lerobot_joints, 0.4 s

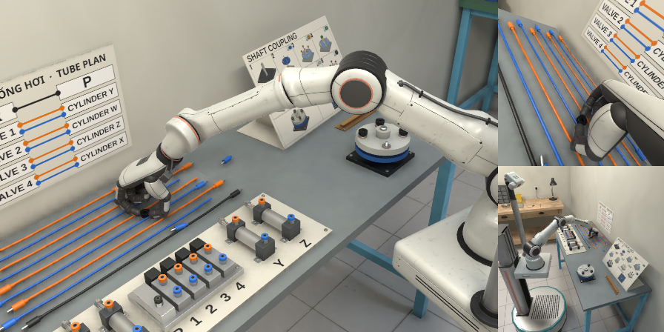R joints -42 57 61 -1 29 -15, 653 585 -3, 0 1 -100, 70 72 0, 9, tips 24 44 154, 25 85 156, 9 62 96, -14 57 86, -30 57 77. Torso joints 516. Base. Camera -447 868 880, 73 -39 -56, -50 -87 -4
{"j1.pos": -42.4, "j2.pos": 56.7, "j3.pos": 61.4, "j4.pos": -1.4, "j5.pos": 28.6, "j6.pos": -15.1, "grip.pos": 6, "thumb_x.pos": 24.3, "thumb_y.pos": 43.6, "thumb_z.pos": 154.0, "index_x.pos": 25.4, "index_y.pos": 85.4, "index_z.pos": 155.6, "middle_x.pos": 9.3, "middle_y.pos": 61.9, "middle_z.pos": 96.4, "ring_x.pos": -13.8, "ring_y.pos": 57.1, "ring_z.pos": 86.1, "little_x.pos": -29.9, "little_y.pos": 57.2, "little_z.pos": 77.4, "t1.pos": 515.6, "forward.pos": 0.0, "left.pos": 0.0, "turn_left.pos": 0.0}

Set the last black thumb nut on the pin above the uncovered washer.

{"j1.pos": -42.4, "j2.pos": 55.7, "j3.pos": 61.6, "j4.pos": -1.9, "j5.pos": 29.6, "j6.pos": -15.2, "grip.pos": 0, "thumb_x.pos": 25.1, "thumb_y.pos": 50.9, "thumb_z.pos": 151.7, "index_x.pos": 26.3, "index_y.pos": 79.0, "index_z.pos": 153.3, "middle_x.pos": 9.3, "middle_y.pos": 63.0, "middle_z.pos": 89.5, "ring_x.pos": -13.7, "ring_y.pos": 58.6, "ring_z.pos": 80.9, "little_x.pos": -30.4, "little_y.pos": 59.0, "little_z.pos": 72.4, "t1.pos": 515.5, "forward.pos": -0.1, "left.pos": -0.1, "turn_left.pos": 0.0}
